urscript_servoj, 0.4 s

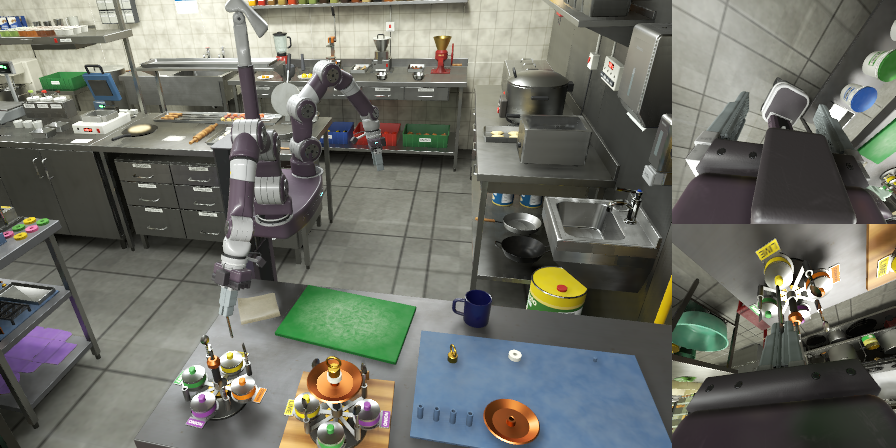R joints 80 7 41 90 -32 22 57, 94 -640 232, -13 -41 -90, 95 -32 0, 5. L joints 46 -1 36 107 20 36 -42, 317 388 234, 19 -11 -98, 32 -93 16, 94. Torso joints 823. Base. Camera 664 -1504 1041, -24 83 -50, 97 25 -5
servoj([1.3960, 0.1213, 0.7198, 1.5764, -0.5659, 0.3851, 0.9928]) # right
rq_move(242) # right
servoj([0.8002, -0.0122, 0.6216, 1.8751, 0.3570, 0.6336, -0.7407]) # left
rq_move(0) # left
set_torso([0.823])
set_base([0.000, 0.000, 0.0000])

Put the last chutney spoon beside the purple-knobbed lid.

servoj([1.5263, 0.2881, 0.4870, 1.5528, -0.1295, 0.3705, 0.2220]) # right
rq_move(255) # right
servoj([0.7998, -0.0127, 0.6219, 1.8755, 0.3569, 0.6322, -0.7405]) # left
